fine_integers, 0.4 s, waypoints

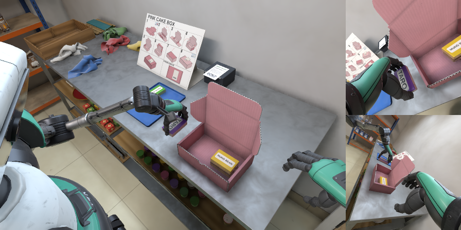R 480 -259 1015, 17 39 -90, 35 83 43, 62, tips 15 8 124, 21 85 125, 4 86 126, -12 86 121, -28 88 110. L 487 162 910, 0 1 -100, -100 -1 0, 80, tips 15 0 124, 21 -95 126, 4 -95 125, -12 -95 121, -27 -93 108. Base. Camera 136 -258 1510, 45 55 -71, 70 -70 -10
47968,-25949,101490,5902,29210,6540,6247,1487,800,12429,2123,8528,12526,414,8567,12551,-1245,8607,12142,-2799,8777,10958,48661,16237,90982,-22330,22036,101,8046,1476,12,12447,2104,-9535,12581,405,-9534,12527,-1213,-9513,12124,-2722,-9271,10790,0,0,0

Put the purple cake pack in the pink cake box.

47983,-25950,101438,5928,29256,6494,6281,1495,779,12428,2120,8566,12527,416,8582,12554,-1243,8622,12143,-2774,8712,10948,48198,7179,90702,-22572,21892,132,6583,1371,-1396,12487,2081,-8853,12657,465,-9036,12526,-1261,-9139,12215,-2727,-9358,10730,-7,-4,-8
